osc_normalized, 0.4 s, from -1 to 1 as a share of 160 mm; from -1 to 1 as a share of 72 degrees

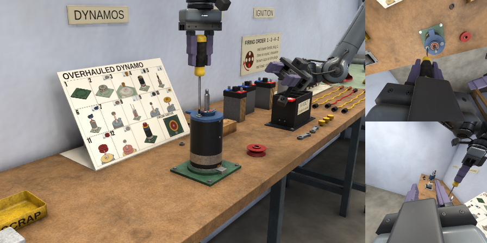R 390 57 276, 11 98 15, 85 -18 50, 44. L 559 169 311, -1 4 -100, -61 -79 -3, 30. Base. Camera 143 942 427, 49 -82 -30, -86 -52 -1

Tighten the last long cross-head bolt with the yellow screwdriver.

[0.000, 0.000, 0.000, 0.000, 0.000, 0.000, 0.06, 0.005, 0.000, -0.001, 0.001, -0.003, -0.680, 1.00, 0.000, 0.000, 0.000]
